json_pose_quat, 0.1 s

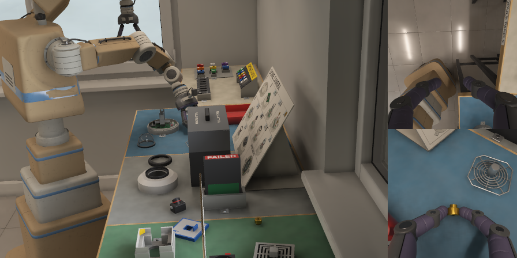R 493 -293 775, 9 -62 -78, -99 -14 0, 14, tips 0 -14 145, 0 17 146. L 485 302 1005, 0 0 -100, 88 -48 0, 32, tips 0 24 146, 0 -24 147. Base. Camera -421 -1974 1526, 44 82 -36, 87 -49 -6
{"right": {"position": [0.493, -0.293, 0.775], "rotation": [0.219, 0.712, -0.617, 0.254], "gripper": 0.014, "thumb": [0.000, -0.014, 0.145], "index": [0.000, 0.017, 0.146]}, "left": {"position": [0.485, 0.302, 1.005], "rotation": [0.000, -0.859, -0.511, 0.000], "gripper": 0.032, "thumb": [0.000, 0.024, 0.146], "index": [0.000, -0.024, 0.147]}, "base": [0.000, 0.000, 0.000]}

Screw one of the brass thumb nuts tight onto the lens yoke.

{"right": {"position": [0.492, -0.293, 0.776], "gripper": 0.000, "thumb": [0.000, -0.009, 0.144], "index": [0.000, 0.010, 0.143]}, "left": {"position": [0.486, 0.302, 1.004], "rotation": [0.001, -0.859, -0.511, -0.001], "thumb": [0.000, 0.025, 0.146]}}
